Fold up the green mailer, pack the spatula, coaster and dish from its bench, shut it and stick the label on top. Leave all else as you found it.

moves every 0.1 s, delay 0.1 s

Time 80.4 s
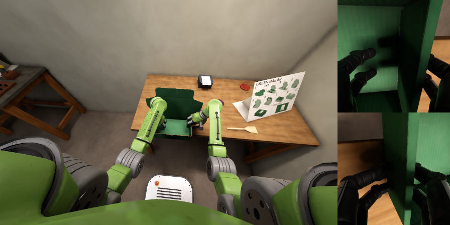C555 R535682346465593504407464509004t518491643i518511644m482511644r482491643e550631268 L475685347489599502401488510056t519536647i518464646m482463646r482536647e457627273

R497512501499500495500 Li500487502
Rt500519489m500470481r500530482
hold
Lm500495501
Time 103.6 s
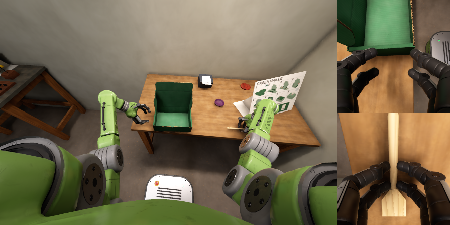C556 R629686342500600500505500600007t518488646i518512646m482511646r482488646e582610282 L459659349562578508493516402050t518533647i518467647m482467647r482533647e442607270

R499465499
R500452500
R498454498
R495453499500500500500
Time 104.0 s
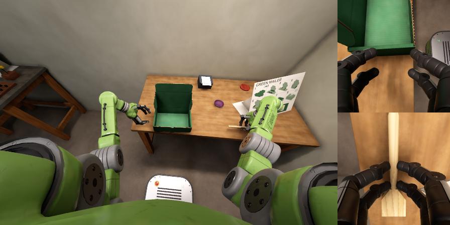C556 R629677342500600500505500600007t518489646i518512646m482511646r482488646e580608281 L459661349562578508493516402050t518533647i518467647m482467647r482533647e442608269

R487458500501500500500
R471472501502500500500
R455486502503500500500
R446495503504500500500
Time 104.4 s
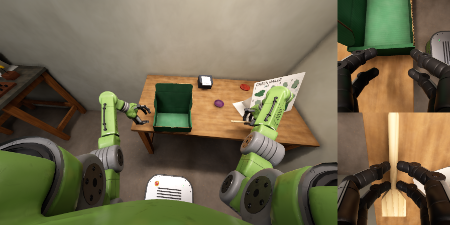C556 R623661342501600503505497600007t518489646i518512646m482511646r482488646e576602279 L459661349562578508493516402050t518533647i518467647m482467647r482533647e442608269

R443497503505500501500
R444498503505500501500e472516482 Le500499501
R444498503505500501500e474522483 Le500498501
R444499503505500500500e476522484
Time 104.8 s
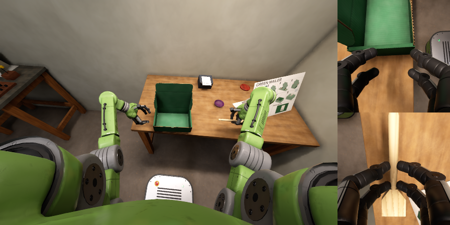C556 R605660343501600508505492600007t518489646i518512646m482511646r482488646e564606270 L459661349562578508493516402050t518533647i518467647m482467647r482533647e442608269

R444499503505500501500e478516484 Le500502501
R444499503505500501500e481512484 Le500500501
R445498503505499501500e483510486 Le500497501
R444499503505499500500e484510487
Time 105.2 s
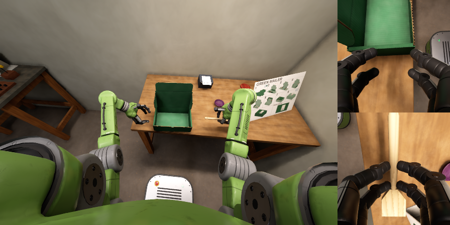C556 R579658346502599517505483598007t518489646i518512646m482511646r482488646e555613263 L459660349562578508493516402050t518533647i518467647m482467647r482533647e442607270

R445499503505500500500e486509488 Le500501501
R445499503505500501500e487506490
R446498503505500501500e489503492
R445499503506500501500e490503493
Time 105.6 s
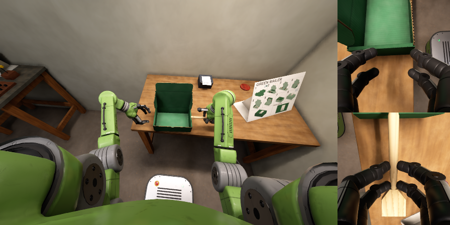C556 R557658347502597524504476597007t518489646i518512646m482511646r482488646e549616258 L459660349562578508493516402050t518533647i518467647m482467647r482533647e442607270

R445499503506500500500e490503496 Le500500501
R446498503505499500500e490502499
R446498503505499501500e490501502
R446498503506500501500e489502504 Le500500501
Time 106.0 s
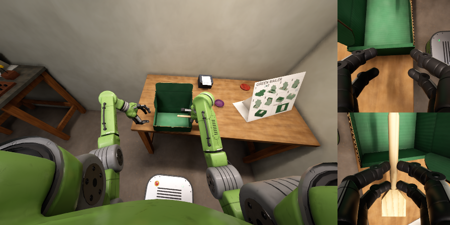C556 R534658349503595531504469595007t518489646i518512646m482511646r482488646e545617256 L459660349562578508493516402050t518533647i518467647m482467647r482533647e442607270

R445499503506500501500
R446499503505500500500
R450499503505499500500
R468498501
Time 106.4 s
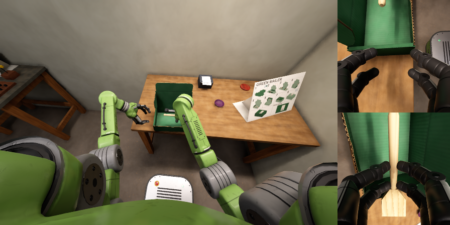C556 R511658351503593538504462592007t518489646i518512646m482511646r482488646e539618258 L459660349562578508493516402050t518533647i518467647m482467647r482533647e442607270

R488499499
hold
R502499499
hold
